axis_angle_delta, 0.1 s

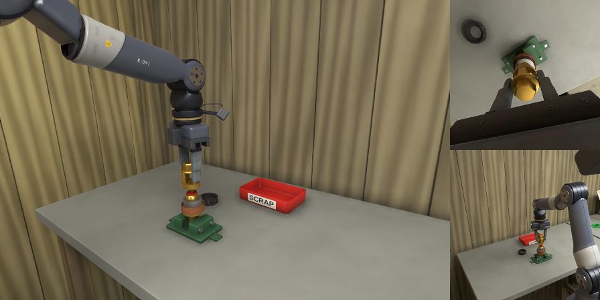R 488 -164 147, -2 0 -100, -54 -84 1, 44. Base. Camera -58 -477 374, 89 37 -27, 37 -93 -3

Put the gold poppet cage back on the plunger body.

position: 0.1 0.0 -1.0; rotation: 0.60 -0.78 0.18 0.2; gripper: 3.8
